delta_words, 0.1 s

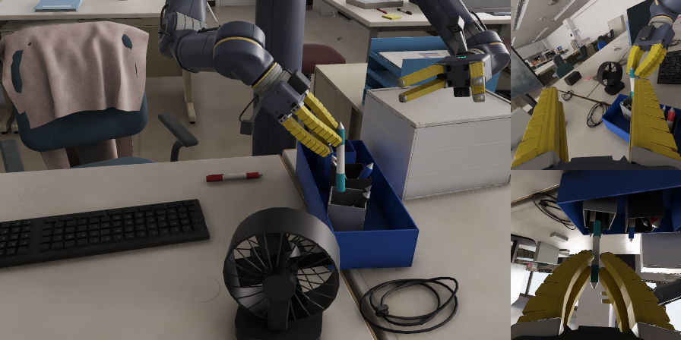R 152 402 845, 74 66 -16, 22 0 98, 10. L 336 311 886, -64 7 -77, -73 27 63, 110. Camera 614, 1 48 88, 100 -2 0

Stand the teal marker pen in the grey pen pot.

R right 1 down 13 tipaway 1 close 10
